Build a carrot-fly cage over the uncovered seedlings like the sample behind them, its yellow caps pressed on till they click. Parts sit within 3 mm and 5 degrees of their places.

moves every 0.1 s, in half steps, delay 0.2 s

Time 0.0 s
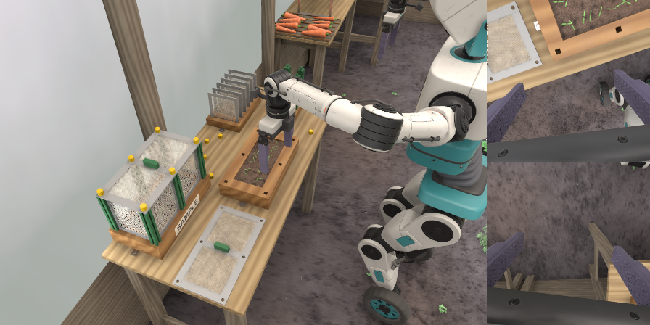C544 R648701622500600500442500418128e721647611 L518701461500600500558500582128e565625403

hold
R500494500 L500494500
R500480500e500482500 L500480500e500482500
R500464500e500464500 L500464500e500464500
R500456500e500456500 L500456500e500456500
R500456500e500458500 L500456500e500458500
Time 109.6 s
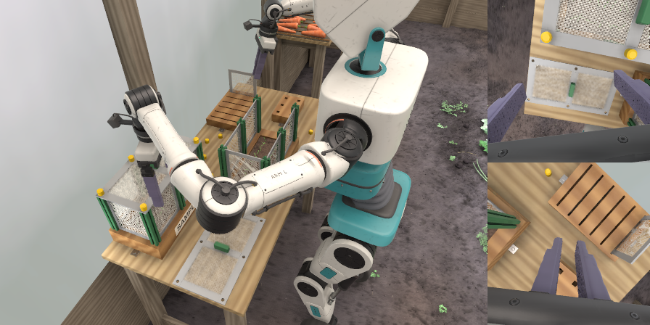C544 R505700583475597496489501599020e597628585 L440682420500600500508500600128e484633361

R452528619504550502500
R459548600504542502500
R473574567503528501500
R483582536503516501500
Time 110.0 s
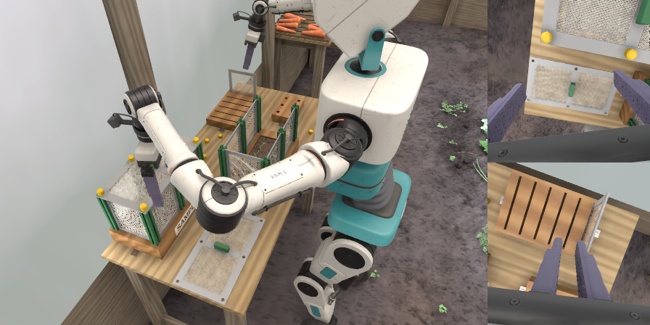C544 R496704610476597506528501596020e583630583 L440682420500600500508500600128e484633361

R492568513
R496542501
R497518499
hold
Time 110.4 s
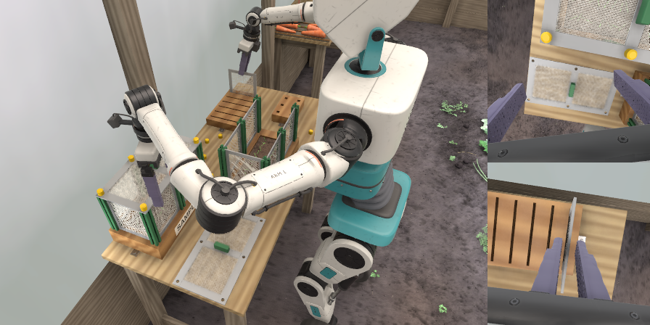C544 R492720619477597510541501591020e574639580 L440682420500600500508500600128e484633361

hold
hold
hold
R500500500500500500480
hold
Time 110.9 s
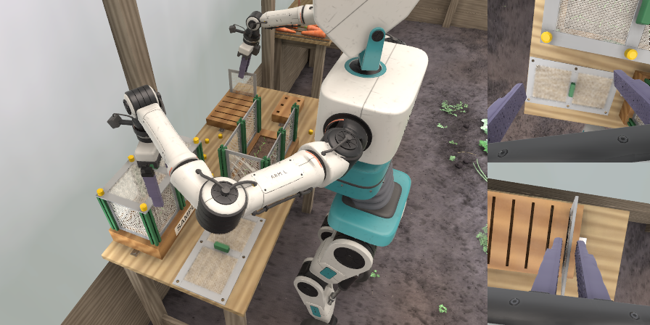C544 R492722619477597510541500591020e573640580 L440682420500600500508500600128e484633361

hold
hold
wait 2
R500496500
R500478500
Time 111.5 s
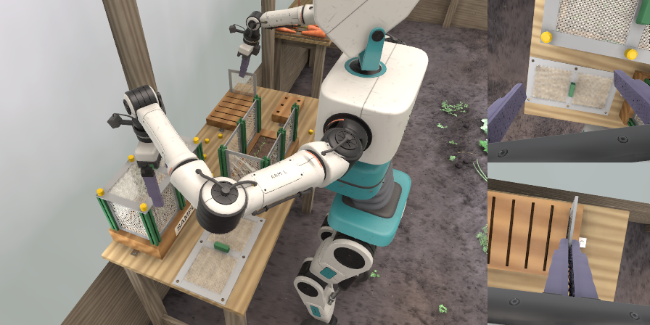C544 R492722619477597510541500591003e573640580 L440682420500600500508500600128e484633361

R500456500
R502438499
R500426500
R500410500
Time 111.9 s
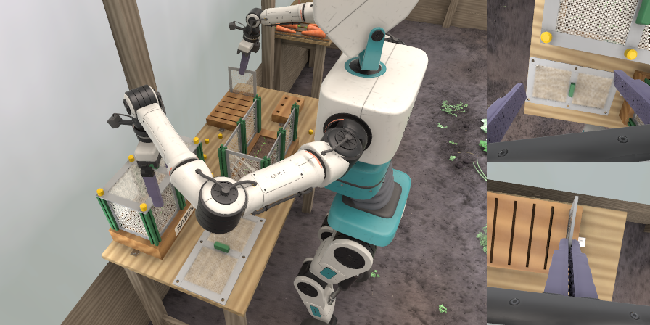C544 R492717619477597511541500591003e574638581 L440682420500600500508500600128e484633361

R499394498
R501380497
R501374494
R505374482e498440479
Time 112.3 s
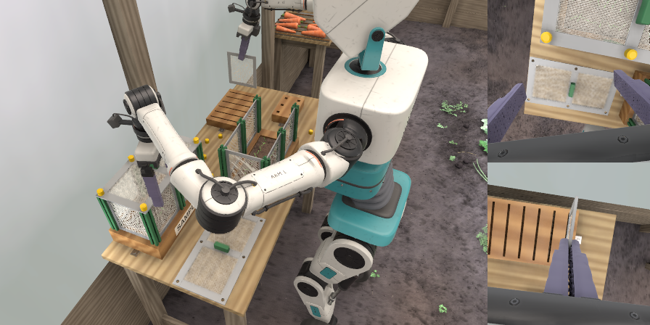C544 R492698619476597510541500591003e575630580 L440682420500600500508500600128e484633361

R511382466
R521394442499500498500
R530412419
R538438402498500497500
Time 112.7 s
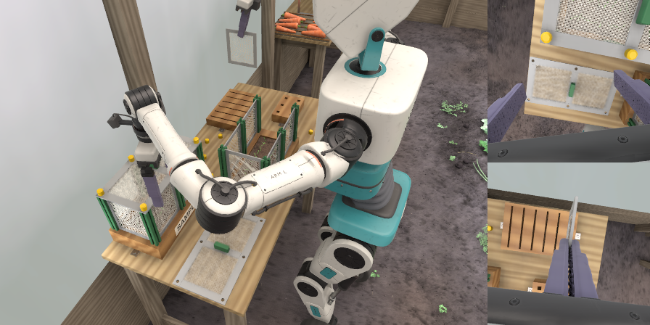C544 R493670615476597511541500591003e576618576 L440682420500600500508500600128e484633361

R542462387
R543482382498500497500
R544496379497500495500
R544502376e534480496
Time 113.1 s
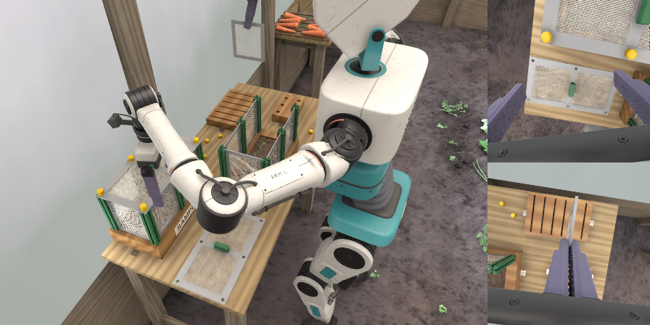C544 R500655595478597511541500591003e587609577 L440682420500600500508500600128e484633361

R544502376495500496500e527478494
R544502376495500496500e518480490
R543504377497500495500
R542504380
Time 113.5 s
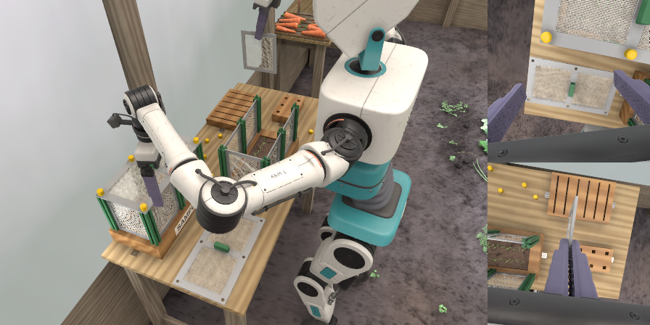C544 R510654568480597510541499591003e596604576 L440682420500600500508500600128e484633361

R539508389496500498500
R526524424496500498500
R513534462
R504526485496498498500
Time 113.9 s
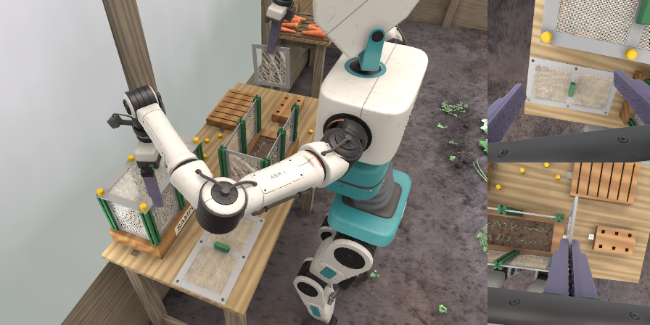C544 R519655543482598509541499591003e597600573 L440682420500600500508500600128e484633361

hold
hold
R499500498
hold
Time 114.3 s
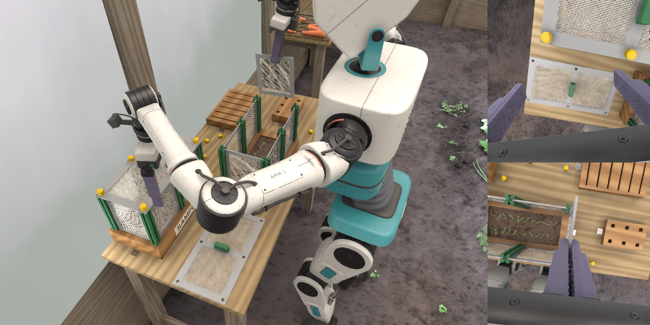C544 R521660538483598507541500591003e596600573 L440682420500600500508500600128e484633361

hold
hold
R499502498
hold
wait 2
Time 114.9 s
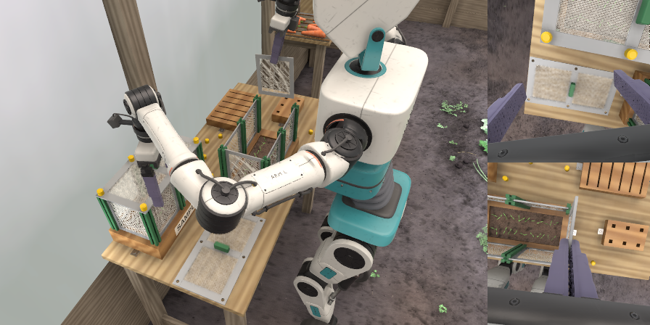C544 R521660537483598507541500591003e596600573 L440682420500600500508500600128e484633361

R500512500
R500524500e501502502
R501526502
R500520500
R500516500
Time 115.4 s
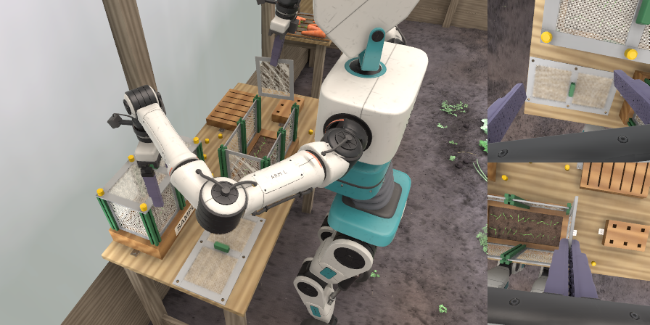C544 R521663537483598507541500591003e595601573 L440682420500600500508500600128e484633361

R498510501
R497506502
R497506502
R498512501
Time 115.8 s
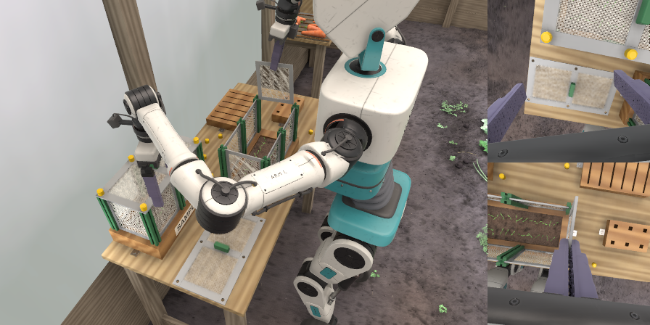C544 R521667538483598507541500591003e595602574 L440682420500600500508500600128e484633361

R500520500501500502500
R506530498503500505500
R513542494504500509500
R513556494503500508500
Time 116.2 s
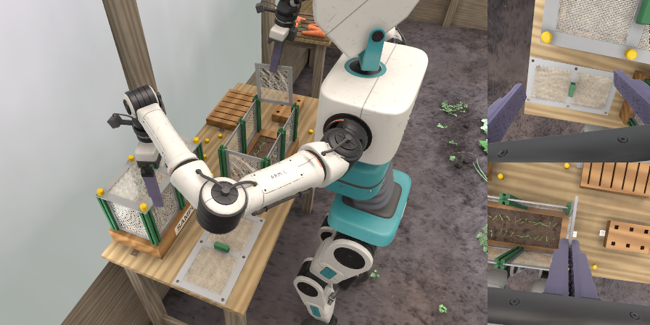C544 R520669538482598508541500591003e595603575 L440682420500600500508500600128e484633361

R509570496502500506500e498516508
R503578498
R502582499
R500584500
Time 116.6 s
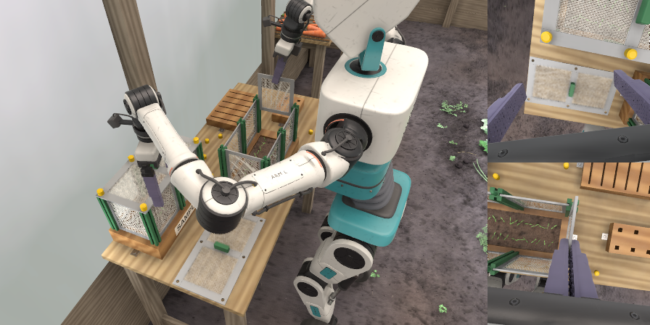C544 R523682537477597510541500591003e596606577 L440682420500600500508500600128e484633361

R500582500
R500570500e472522502
R502552499
R502526499
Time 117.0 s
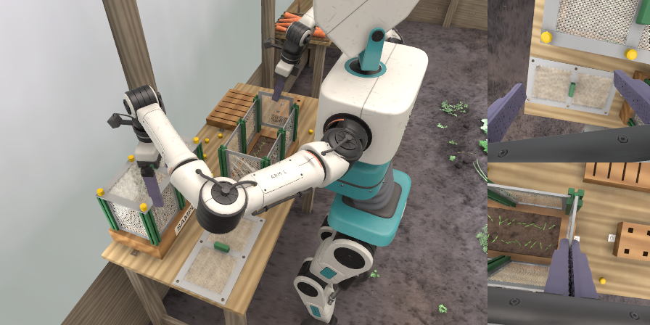C544 R523700537477597510541500591003e591612579 L440682420500600500508500600128e484633361

R500508500
hold
hold
R500502500500500500529 L512522499499502498460
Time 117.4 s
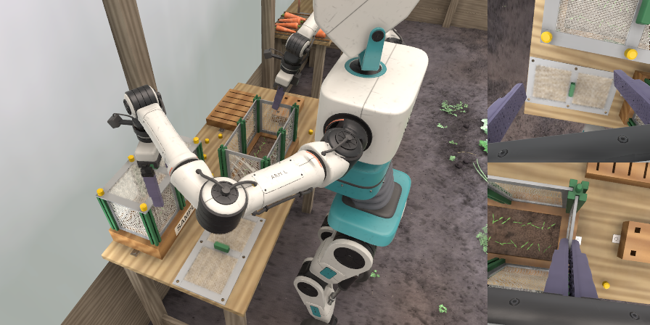C544 R523707537476597510541500591003e588614579 L440682420500600500508500600128e484633361

L525548498499508496460
L540578495500512493460
L553600493499516491500
L560612493499518491460
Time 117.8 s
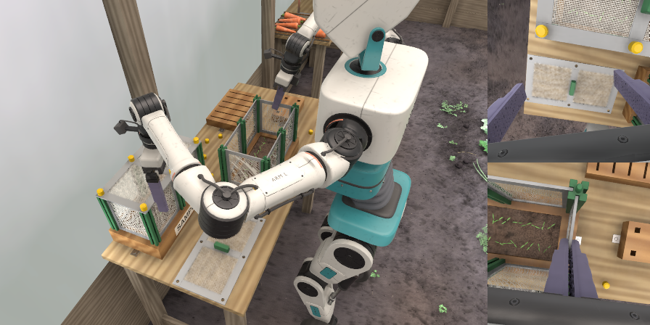C544 R523707536477597510541500591003e588614579 L444689419502600500512500599126e485635360

R501498502 L562614492499518491460
R501482502 L562614492498518489460
R505460504499498498500 L560614493498518489471
R526442516497490492500 L560612493499518491500
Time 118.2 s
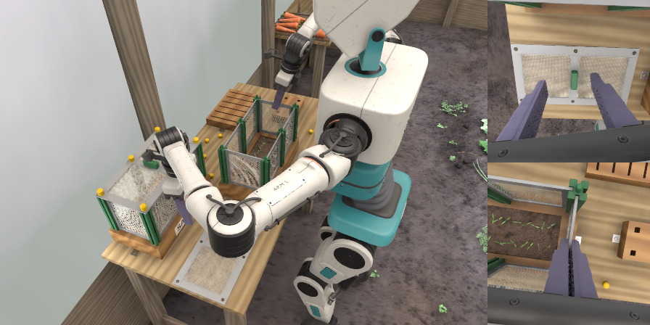C544 R523706537477597510541500591003e588614579 L457714418509600497525500597052e488642354

R555442531494478485500 L558604492497516492500e497518502
R582472546493468478500 L544578494498514494500e494510506
R599508554493462471500 L527550497499510496500
R603534556496460469500 L513526498
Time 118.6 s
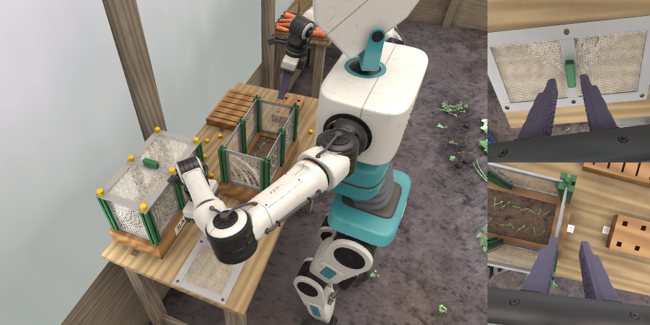C544 R531695541483598505530500595032e599614581 L470738416515599493538500593033e488647354

R600550555499462469500 L504508499
R591566552500466471500e548562511
R580582547500470476500e533564506
R562596538502476482500e519556504
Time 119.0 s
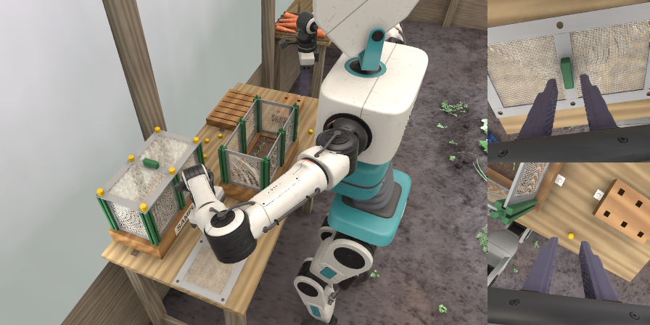C544 R553703553504600500502500600032e617625585 L473742416516598493541500591033e488649355

R542604527503484486500e503546505
R524606515502490492500e487540506
R513602508502496496500
R505578504
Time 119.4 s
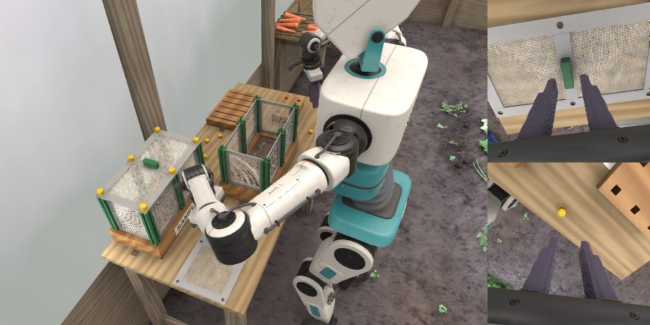C544 R565725561517599502486501599032e622638586 L473742416516598493540500591033e488649355

R500550500
R499524498
hold
R500500500
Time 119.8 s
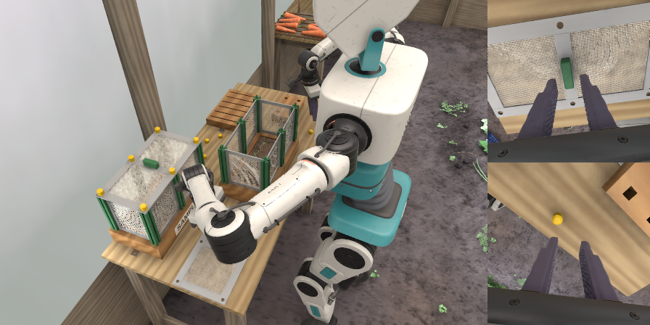C544 R566740561518598503485500599032e617643587 L473742416516598493540500591033e488649355

hold
L500504500
L502524499
L501544497
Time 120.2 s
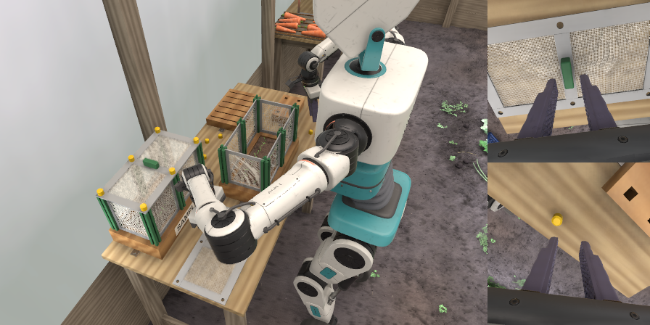C544 R566740561517598503485500599032e617643587 L473742416516598493540500591033e488649355

L501550497
L500544500
L500526500
hold
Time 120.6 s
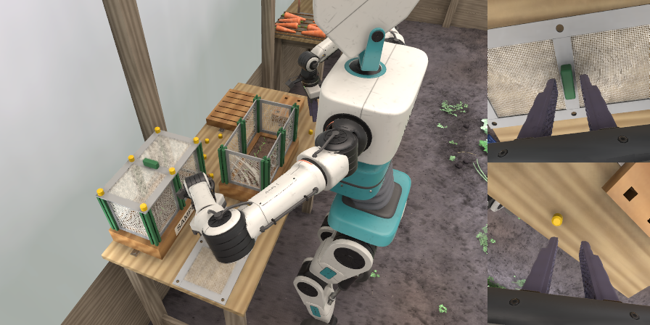C544 R566740561517598503485500599032e617643587 L473751415516598493540500591033e486651357

L500500500
hold
L500500500500500500466
hold
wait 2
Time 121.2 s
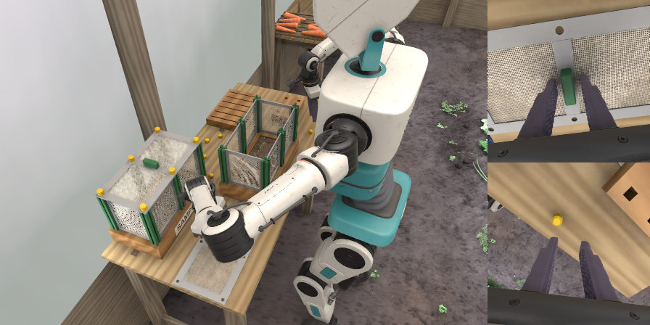C544 R566740561517598503485500599032e617643587 L473753415516598493540500591033e486652358

hold
hold
L500496500
L500474500
L498446501
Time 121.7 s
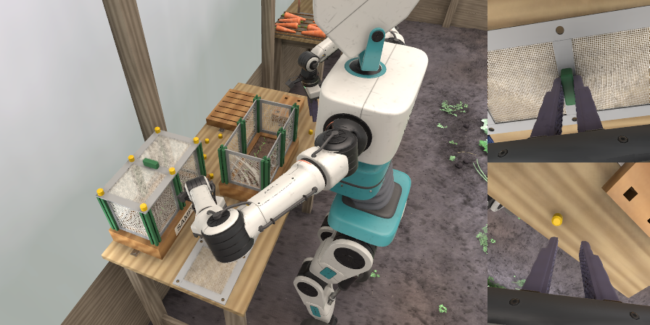C544 R566740561517598503485500599032e617643587 L473753415516598493540500591015e486652358

L498412501
L500386500
L500372500
L501370502e510470486
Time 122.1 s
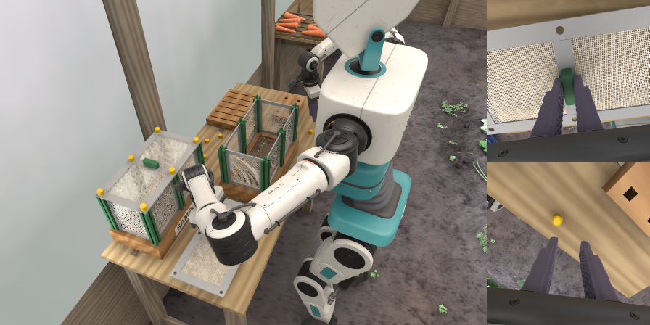C544 R566740561517598503485500599032e617643587 L473739415516599493540500591015e488649355

Re504506499 L505370511e502470499
L510372522e491470511
L518380541e476470528
L523390559e464460546
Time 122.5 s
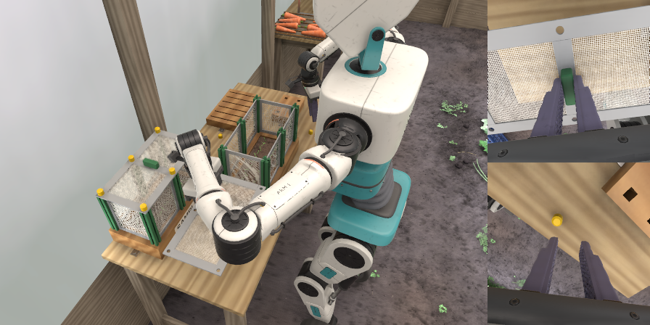C544 R566740561517598502485500599032e617643587 L473710417516599493540500591015e491643351

L532408582
L538428600
L543452611
L546472618
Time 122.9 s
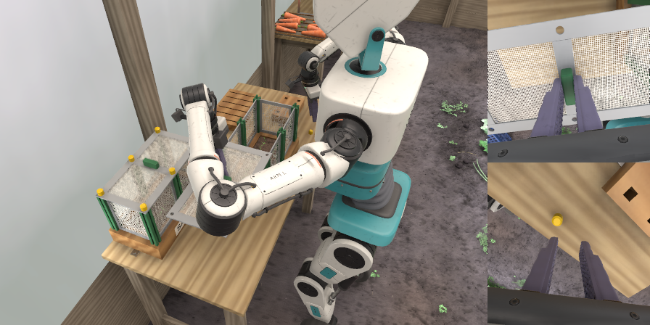C544 R566740561517598503485500599032e617644587 L479688432516598493541500591015e484635361

L548488622e466466614
L550496623
L548500625
L548502625
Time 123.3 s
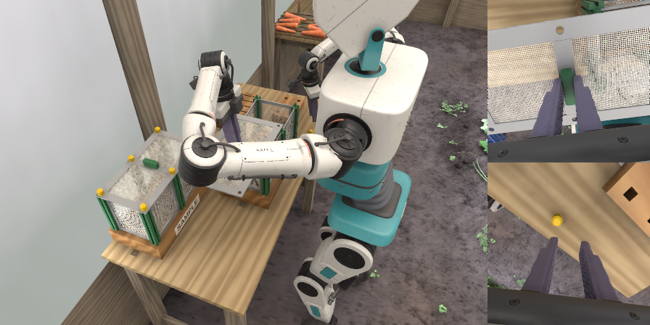C544 R566740561517598503485500599032e617644587 L490682457516598492541501591015e474627385

L547502623e507484625
L547504623e517486619
L544516615e524498614
L538532600
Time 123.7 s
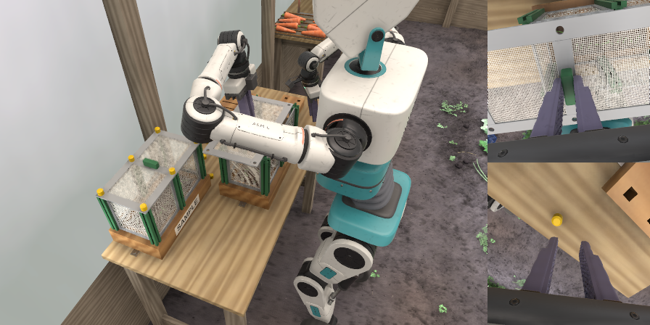C544 R566740561517598503485500599032e617644587 L501682484516598492541501591015e473623413

L522542565
L507546529
L498530508
hold
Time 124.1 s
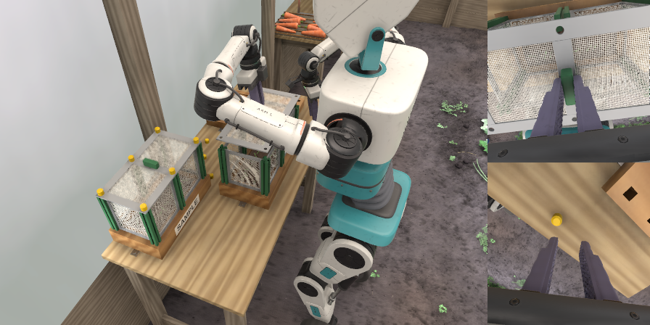C544 R566740561517598503485500599032e617644587 L508689502516598492541501591015e478624434

hold
L500500500
L500502500
L500510500
L500518500
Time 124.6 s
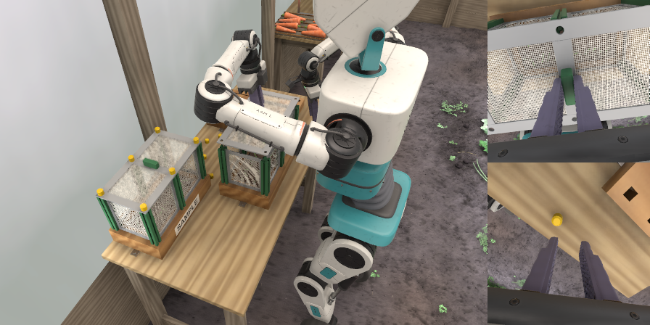C544 R566740561517598503485500599032e617644587 L508692503516598493540500591015e477626435

L499520498
L499520498
L500520500
L500520500
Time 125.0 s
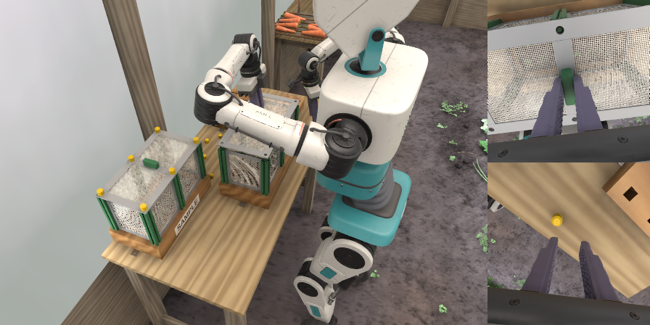C544 R566740561517598503485500599032e617644587 L508695503516598493540500591015e477628435

L502514499
hold
hold
R491510487 L500506500500500500517
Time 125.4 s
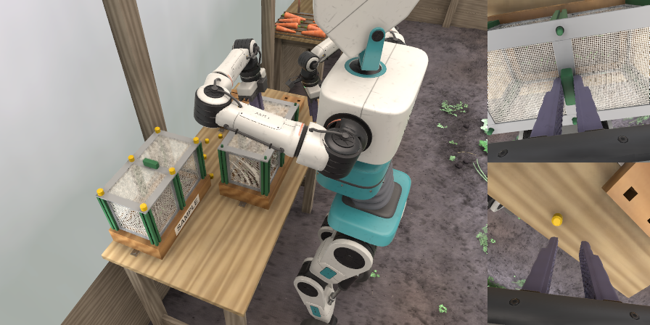C544 R566740561517598503485500599032e617644587 L508698502516598493541500591015e477630435

R485522474
R483524471
R487520473
R490512482
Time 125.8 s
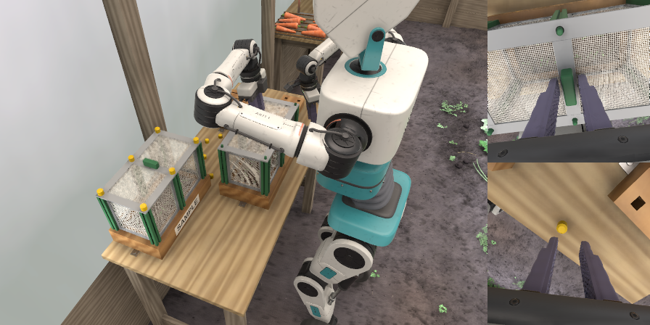C544 R564743558517598503485500599032e613644587 L508699502516598493541500591032e477630435

L500498500
L499478498
L497454495500498500500
L480436477501492502500
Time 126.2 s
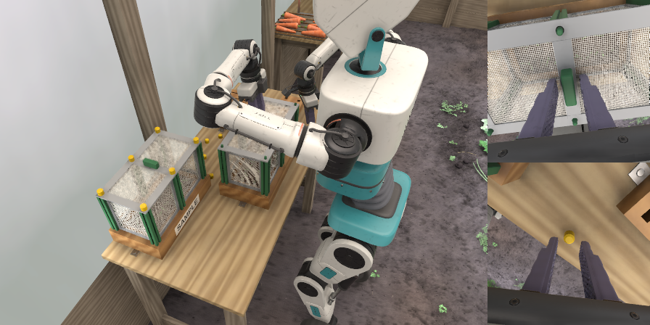C544 R562745555517598503485500599032e608646588 L508699502516598493541500591032e477630435

L461430454501488502500e490460442
L442450428501484504500
L430478410501480504500
L423496405501476504500
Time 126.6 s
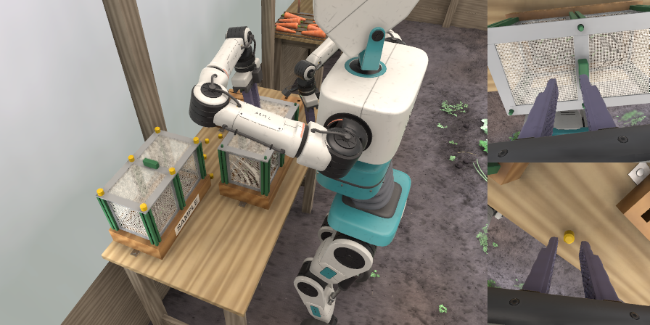C544 R562745555517598502485500599032e608645588 L502685495515599495534500594032e476624428

L422498406499476506500
L423498405499476506500e503504397
L423498405499478506500e510504397
R500500500 L423498405500478507500e514512406
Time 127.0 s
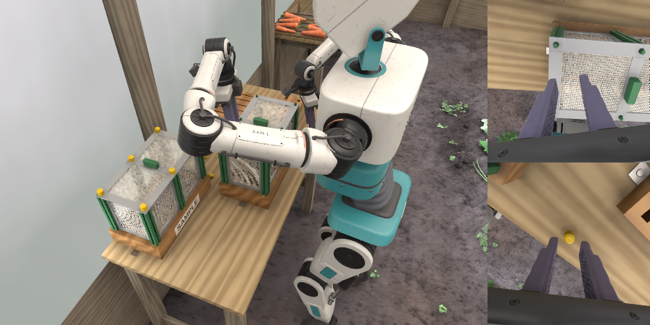C544 R562745555517598502485500599032e608645588 L485683475512599498517500599032e472624404

L422498406500476507500e520510412
L423498405499476506500
L423496405497478507500
L423498405497478507500
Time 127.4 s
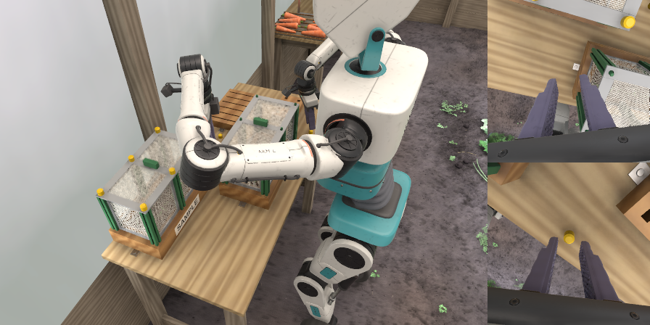C544 R562745555517598502485500599032e608646588 L468683453507600501499499600032e475626382

L423498405497476507500
L426498408497478507500
L431498416497480507500
L447498437498484504500
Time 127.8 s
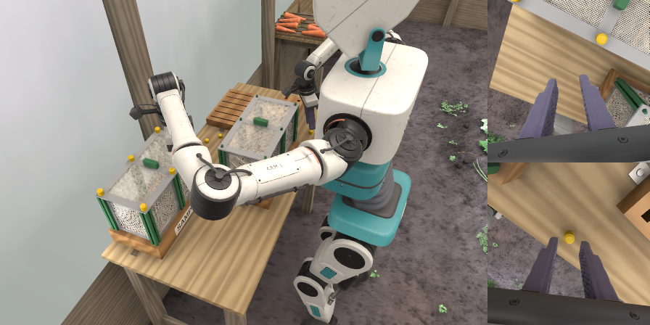C544 R562745555517598502485500599032e608646588 L451682432503600501482500598032e481630367

L466498457498490504500
L484498480e506494494
L494500494498498501500
hold
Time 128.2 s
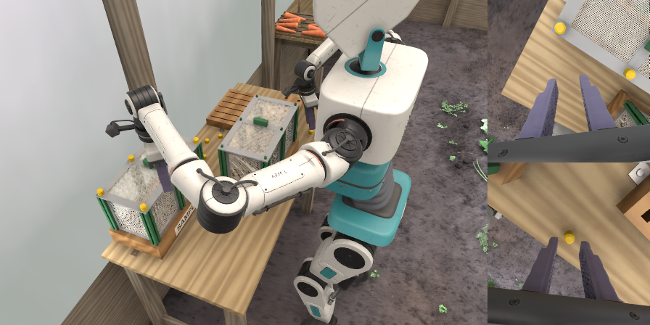C544 R562745555517598503485500599032e608646588 L441682420500600500472500596032e484632361

hold
R502518499
R503536501
R503542501
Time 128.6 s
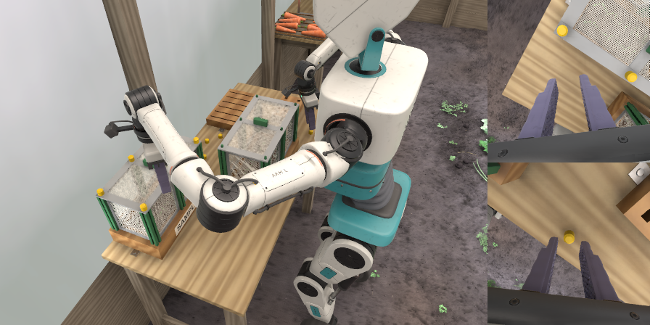C544 R562746555517598503485500599032e608646588 L441682419500600500471500596032e484631361

R500536500
R500522500
hold
hold
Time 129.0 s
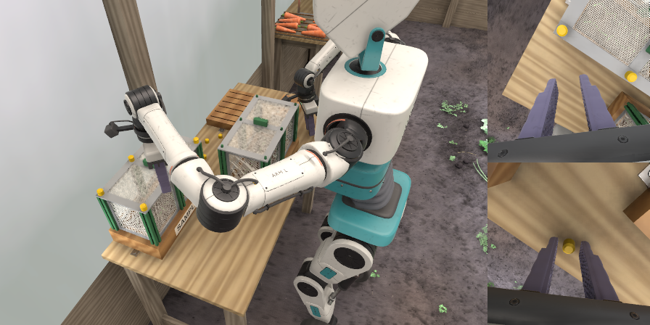C544 R563754555518598502485500599032e605649588 L441682420500600500471500596032e484631361

hold
hold
R500500500500500500468
hold
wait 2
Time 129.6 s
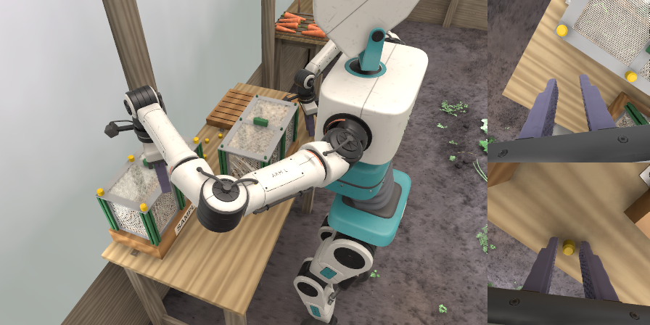C544 R563754555517598503485500599031e605649588 L441682420500600500471500596032e484631361

R500496500
R500476500
R500450500e516474502
R497420499
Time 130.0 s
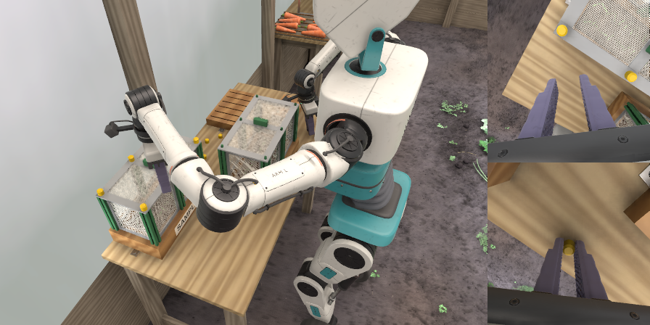C544 R563753555517598503485500599017e605649588 L441682420500600500471500596032e484631361

R499394498
R498380497
R493378490
R483380478
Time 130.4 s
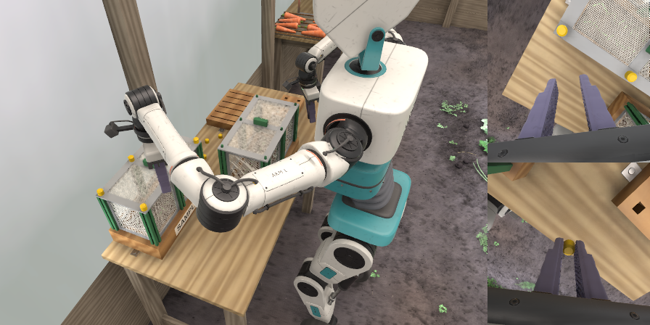C544 R562734554516599503485500599017e611643588 L441682420500600500471500596032e484631361

R472386466e462450497
R458396449e433440494
R449408435e414440488
R442426425e402444480
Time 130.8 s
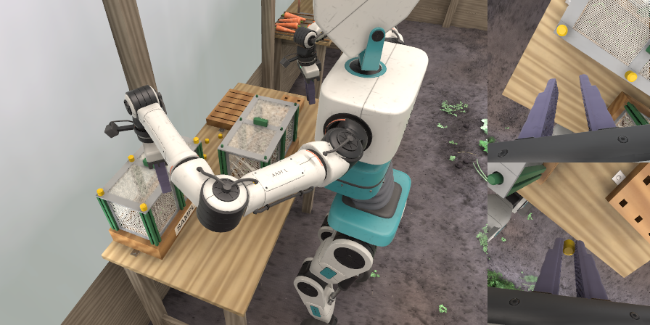C544 R557708549517599503485500599017e611634587 L441682420500600500471500596032e484631361

R439444423
R450462437
R466478457
R484492480
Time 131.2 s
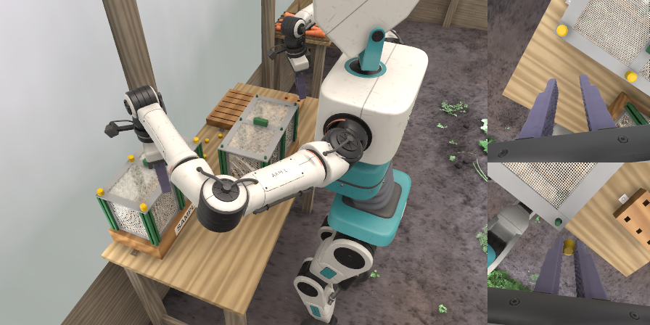C544 R545693533518598503485499599017e590622583 L441682420500600500471500596032e484631361

R496500493
hold
R500500500
R498500501
R493506500
